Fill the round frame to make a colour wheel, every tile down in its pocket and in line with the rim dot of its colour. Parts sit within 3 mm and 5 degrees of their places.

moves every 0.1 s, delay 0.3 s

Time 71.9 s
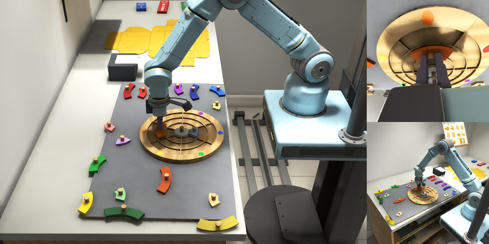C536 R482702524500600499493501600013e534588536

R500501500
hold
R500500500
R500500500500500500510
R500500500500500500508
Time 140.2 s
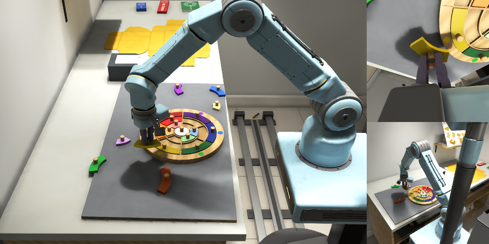C536 R478690496499600499583501556013e538582484

R510520511500511500500
R502516503
R500508500
hold
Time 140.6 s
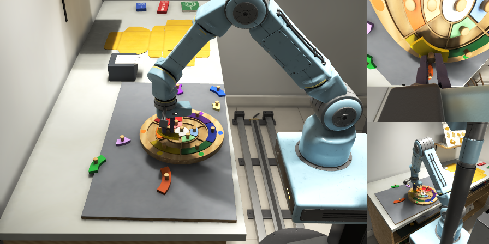C536 R489695509500600499599500515013e537582487

hold
hold
hold
R499504500
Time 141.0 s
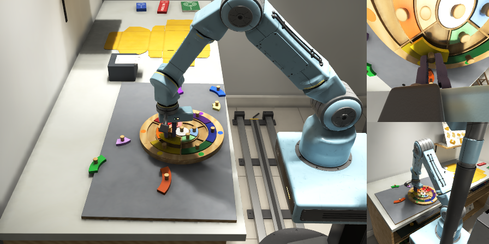C536 R489698509499600499599501514013e536583487

R499509500500500499500
R499510500
R500508500
R500507500
R500506500
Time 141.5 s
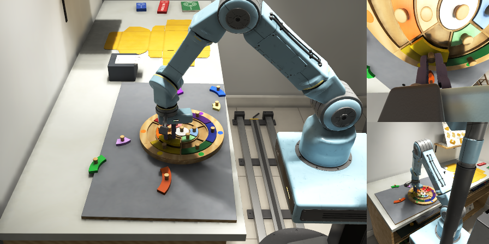C536 R489701509500600499599500514013e534585488

hold
hold
hold
R500500500500500500510
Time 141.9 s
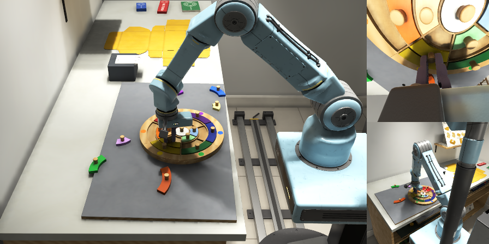C536 R489704509500600499599500514013e533586488

R500500500500500500508
hold
hold
R499500500
R498500500
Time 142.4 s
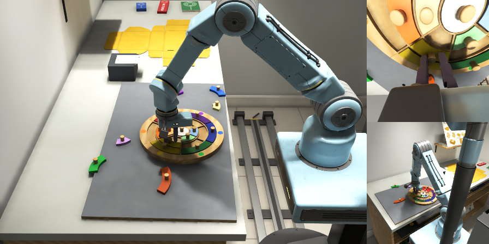C536 R489704509500600499599500514021e533586488

R498493500
R499481500
R492475496500499500500
R477478491500498500500
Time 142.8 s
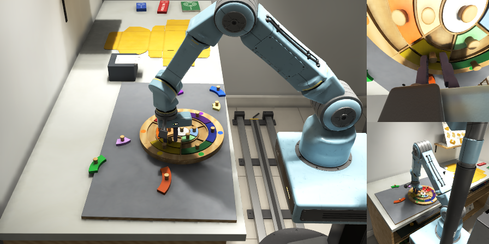C536 R489702509500600499599500514021e533586488

R462487485500497500500
R452494481500495500500
R445498479500495500500
R445500479500495500500
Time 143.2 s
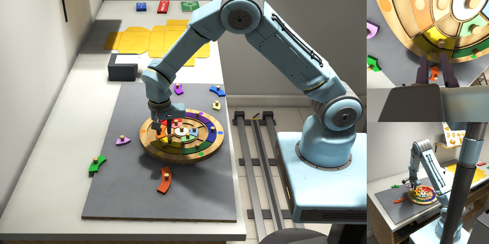C536 R479693506500600499599500517021e534585484

R447500479500495501500
R449500480500495501500
R453502482500495501500
R458505485500496501500
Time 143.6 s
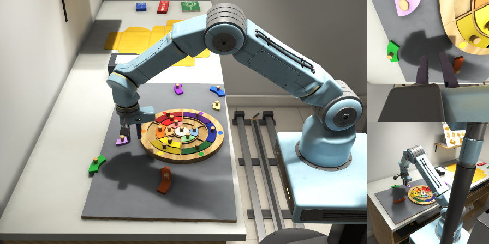C536 R455693497501600500597499524021e523599480

R462507486500497501500
R472511490500497500500
R483516494
R492513497
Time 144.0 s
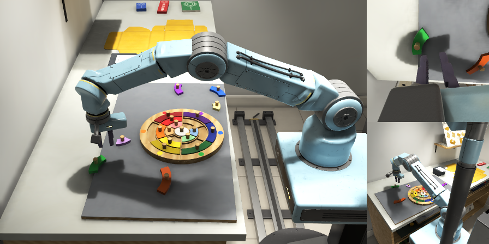C536 R437694489500600500595500530021e514618480

R497506499500500501500
hold
hold
R500510500
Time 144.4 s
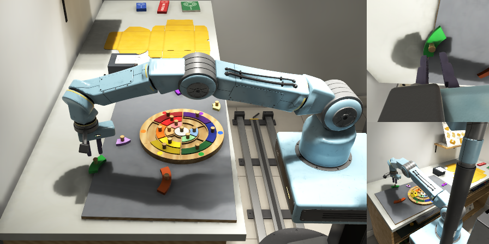C536 R432699488500600500595500532021e511627481

R500518501
R500520501
R501514501500500500479
R501507500
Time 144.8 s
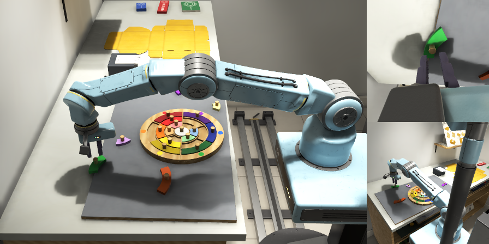C536 R432703488500600500595500532021e510629481

R501503500
hold
R501501500
hold
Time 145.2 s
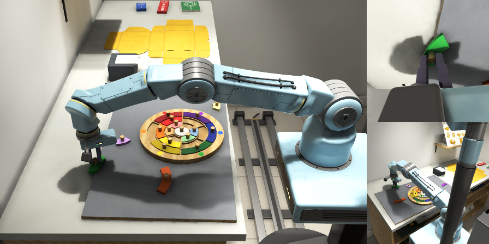C536 R432707488500600500595500532013e510630481

hold
R501488500500499500500
R504474501500497500500
R515462504500487500500
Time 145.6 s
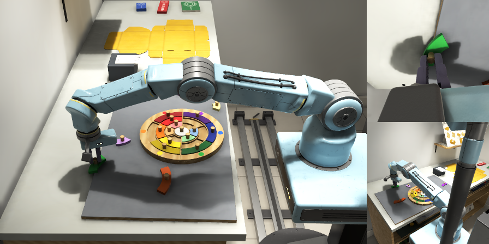C536 R432707488500600500595500532012e510630480

R528462508500476500500
R537473510500468500500
R542487511500464499500
R547495512500459499500
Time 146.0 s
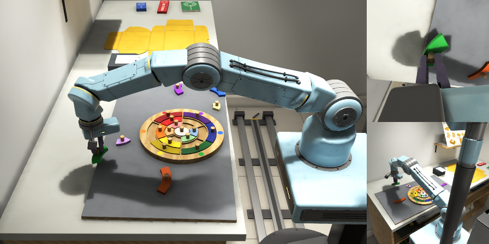C536 R439693490499600500586501550012e516613481

R551497514500455499500
R555499515500451500500
R555500515500451500500
R556500514500451499500
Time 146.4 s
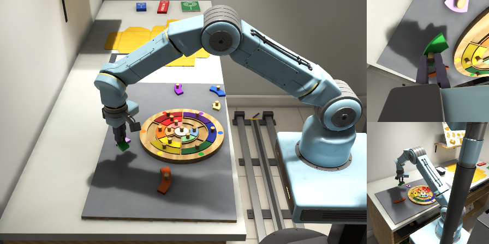C536 R459690495501600499541500591012e527593488

R555500514499451499500
R555501515499451500500
R556501515499451500500
R552504513499454500500
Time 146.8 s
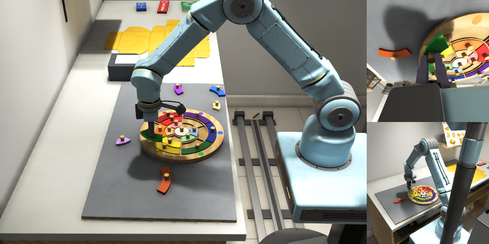C536 R483690501501600499469502595012e540580499

R546511512499459500500
R534517510499470500500
R515520505500486500500
R504518501
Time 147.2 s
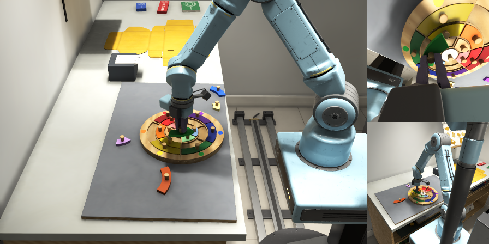C536 R506692507502600498414502552012e552573509

hold
R500501500
hold
hold
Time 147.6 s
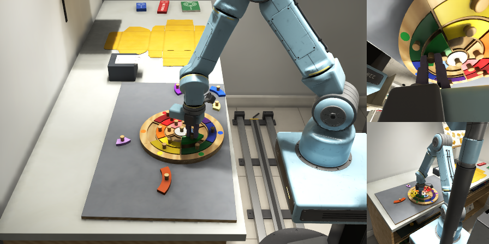C536 R510698508502600498409503541012e549575511

R500505500500500499500
R500509501
R500509501
R500507500
R500507500
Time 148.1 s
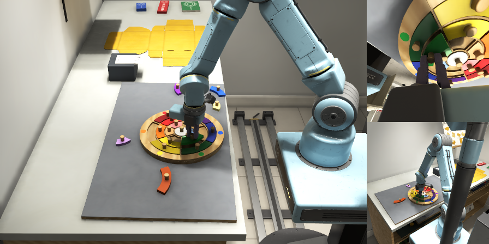C536 R511700508503600498409503541012e547577512

R500506500
R500503500
hold
hold
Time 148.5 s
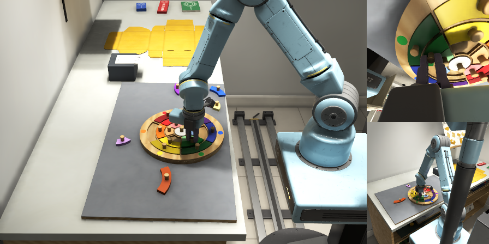C536 R510703508503600498409503541012e545578512

R500500500500500500510
hold
hold
hold
hold
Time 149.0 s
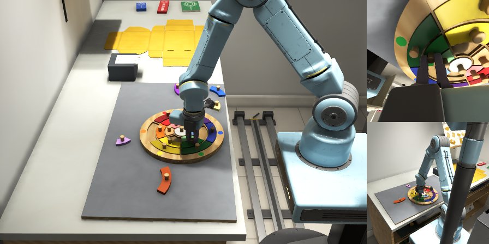C536 R511703508503600498409503541014e545579512

R501500499
R502493499
R502481500
R497476493500501500500
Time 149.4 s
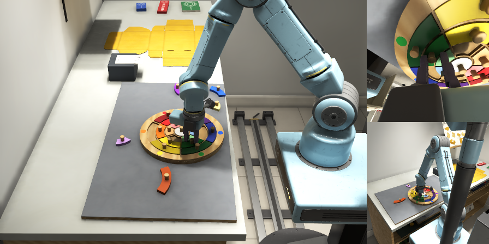C536 R511703508503600498409503541022e545578512

R489479480500504500500
R483487466500508500500
R478494457501510501500
R476498452501510501500
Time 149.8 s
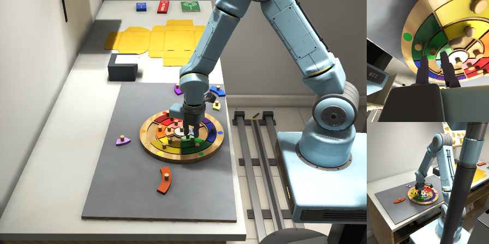C536 R509695504503600498410503543022e550574509

R475500449500511501500
R476502453500511501500
R478506457501509501500
R483511467501507501500
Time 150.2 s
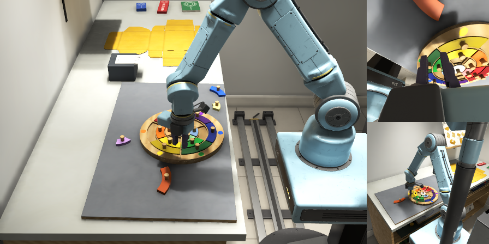C536 R499693484501600499418501557022e545575495

R490515481500504501500
R495514492500502500500
R499507497
hold
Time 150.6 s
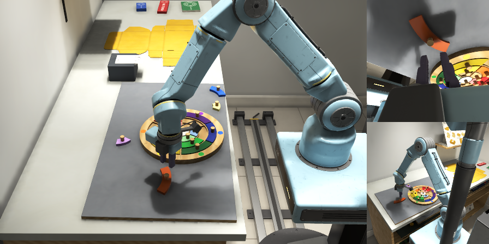C536 R491698470500600500424500565022e538581485

hold
hold
R500509501
R500517501
R500518501
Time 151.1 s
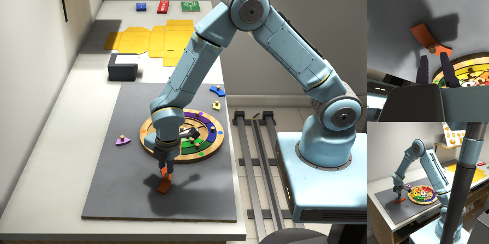C536 R491699469500600500425500566022e537582484

R500514501499500500478
R499508501
R498502502
hold
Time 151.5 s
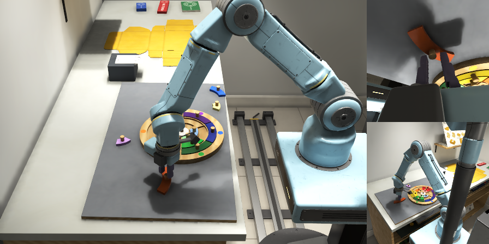C536 R491706469500600500425500566022e533586484

hold
hold
R500488500500501501500
R500474502500504500500
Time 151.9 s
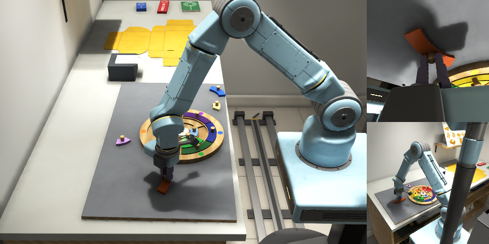C536 R491707470501600499425501566013e533587484

R498464510500515500500
R494462518500528500500
R492473524500538500500
R491487528500545499500
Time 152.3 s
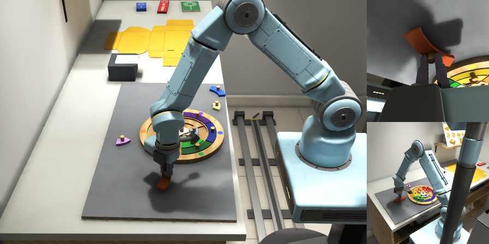C536 R490699471500600499429500570012e538581485

R490497530500547499500
R491500530500547500500
R491500530500547500500
R490500530500547500500
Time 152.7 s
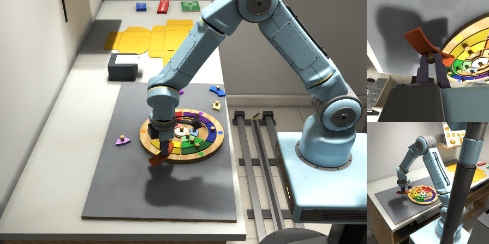C536 R487690482500600500482500598012e542578486

R490500530500546500500
R491500530500546500500
R491500530500547500500
R491500530500548500500
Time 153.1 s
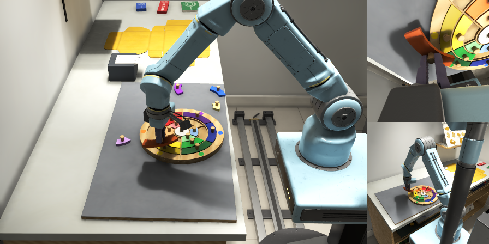C536 R483690495500600500552500586012e539580485

R490501530499547500500
R490500531499548501500
R491501531500548500500
R491502529500547500500
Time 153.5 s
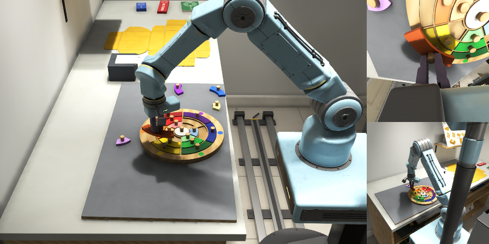C536 R479690508500600500595500530012e535584485

R491508528500543500500
R492514524500536501500
R495519514500523501500
R499520505500508500500
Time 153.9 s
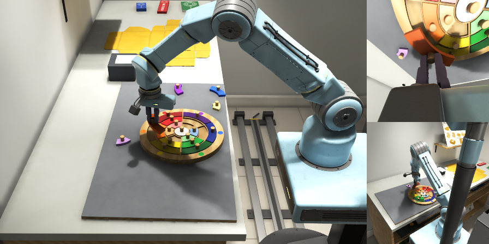C536 R475691522500600500592500460012e529591484

R501513501
R500504500
hold
hold
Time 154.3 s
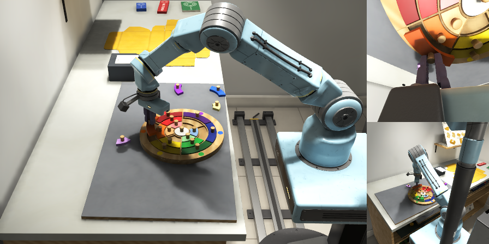C536 R473698527500600501577501436012e524597485

R500505500
R499509501500501499500
R499510501
R500508500500500500500
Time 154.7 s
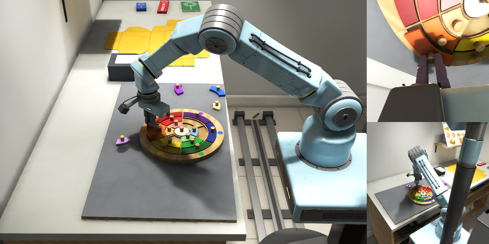C536 R473699527499600501577501436012e524598485

R500506500
R500506500
hold
hold
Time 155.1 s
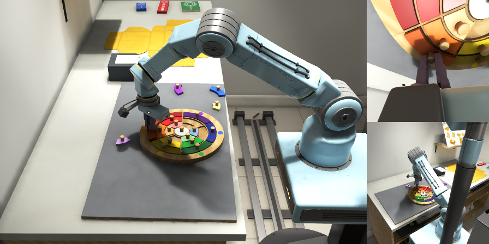C536 R473703527500600501577500436012e522600486

hold
R500500500500500500510
R500500500500500500509
hold
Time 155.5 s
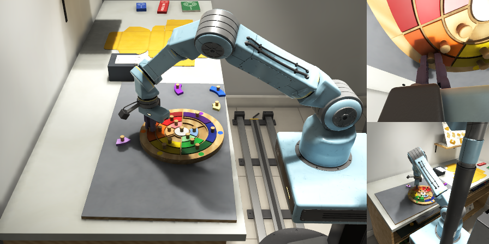C536 R473704527500600501577500436012e522601486

hold
R499500500
R498500501
R498493502
R499481501
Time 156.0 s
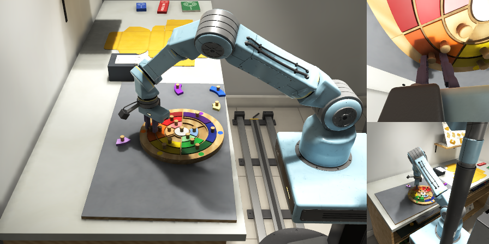C536 R473704527500600501577500436021e522601486

R495475497500498500500
R484478493500494500500
R472485488500489500500
R464493484500485500500
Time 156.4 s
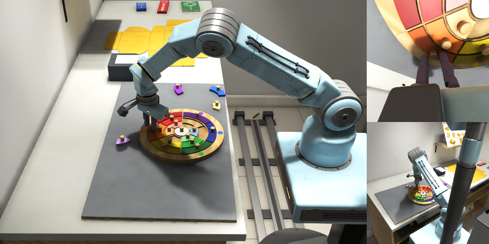C536 R472699527500600501577500436021e524598485

R463501484499485500500
R464508484499486500500
R472512488500489500500
R483515492500493501500
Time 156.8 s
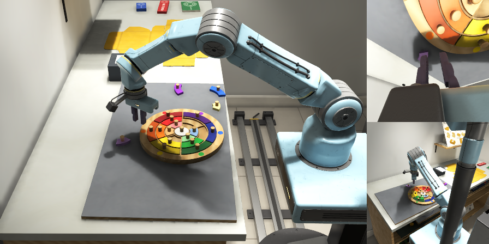C536 R460693522500600500587500451021e520603485

R492512497500497501500
hold
R500501500
hold
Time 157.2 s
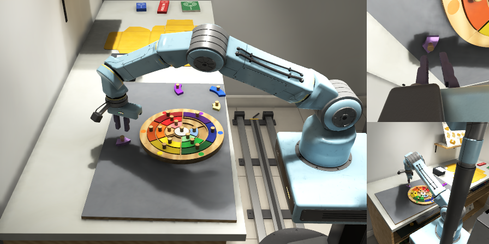C536 R449699517500600500593500463021e516612486

hold
R500510500
R500518500
R500520500
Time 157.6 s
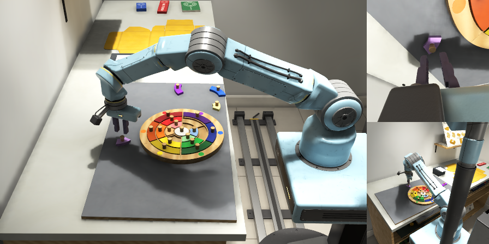C536 R449699517500600500593500464021e516612486

R501514500500500500479
R502508500
R501502500
R501500499
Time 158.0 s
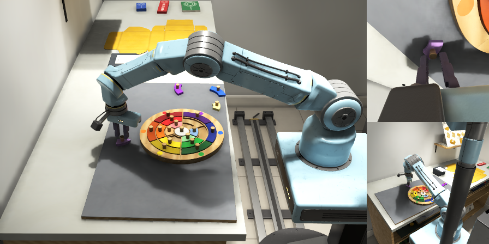C536 R449706517500600500593500464021e514616486

hold
hold
hold
R501487501500499500500
